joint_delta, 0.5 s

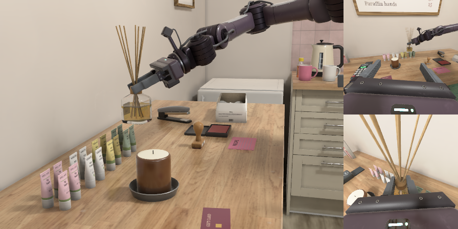R joints 56 78 -69 106 -13 -37 -84, 647 -398 205, 89 -15 -42, -17 -99 0, 30. L joints -11 9 16 135 -69 -7 -149, 435 70 258, 57 -82 -9, -82 -56 -12, 110. Torso joints 829. Camera 1051 531 361, -47 -85 -22, -87 49 -2

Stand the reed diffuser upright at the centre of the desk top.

R462426392526692391417484 L500500499501500499500500
